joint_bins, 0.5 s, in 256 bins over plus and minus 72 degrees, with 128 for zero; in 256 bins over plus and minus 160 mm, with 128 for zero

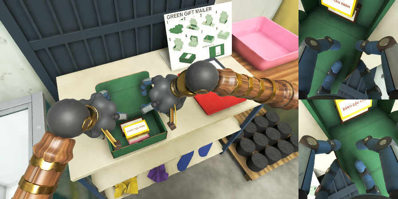R joints 46 52 -85 118 31 -85 43, 720 -76 989, 56 17 -81, 77 26 58, 53, tips 0 -36 178, 36 0 179, -1 37 179, -36 -2 179. L joints 49 51 -79 111 45 -77 14, 750 93 990, 47 -34 -81, -64 50 -58, 53, tips 0 35 179, 36 0 179, -2 -37 179, -35 2 179. Torso joints 393. Base. Camera 362 152 1530, 53 -32 -78, -53 -85 0

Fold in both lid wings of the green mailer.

132 132 128 124 151 145 96 68 128 128 128 128 128 128 128 128 128 129 130 128 127 133 129 119 156 134 91 68 128 128 128 128 128 128 129 130 128 128 126 128 128 128 128 128
